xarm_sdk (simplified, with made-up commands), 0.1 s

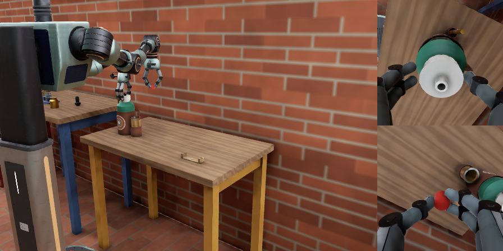R 668 -97 298, 0 0 -100, -35 94 0, 13, tips 0 -15 145, 12 15 145, -12 16 145. L 657 91 221, 0 0 -100, 100 10 0, 70, tips 0 45 145, 12 -43 146, -12 -42 146. Base. Camera -943 -1101 623, 86 42 -28, 44 -90 -1
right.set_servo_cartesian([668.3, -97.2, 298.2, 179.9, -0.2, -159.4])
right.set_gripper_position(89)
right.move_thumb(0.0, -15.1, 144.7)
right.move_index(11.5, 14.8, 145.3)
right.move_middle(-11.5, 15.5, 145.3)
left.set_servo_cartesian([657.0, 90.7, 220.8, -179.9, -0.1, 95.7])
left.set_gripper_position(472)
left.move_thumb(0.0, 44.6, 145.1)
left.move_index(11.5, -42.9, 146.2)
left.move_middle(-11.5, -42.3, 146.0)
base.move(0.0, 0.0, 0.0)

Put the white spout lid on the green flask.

right.set_servo_cartesian([668.5, -97.4, 298.1, 180.0, -0.2, -159.4])
right.set_gripper_position(0)
right.move_thumb(0.0, 3.6, 136.3)
right.move_index(11.5, -0.8, 138.6)
right.move_middle(-11.5, -1.9, 137.7)
left.set_servo_cartesian([656.9, 90.5, 221.5, -180.3, 0.0, 115.7])
left.move_thumb(0.0, 44.0, 145.1)
left.move_index(11.5, -43.4, 146.2)
left.move_middle(-11.5, -42.7, 146.0)
base.move(0.2, 0.0, 0.0)
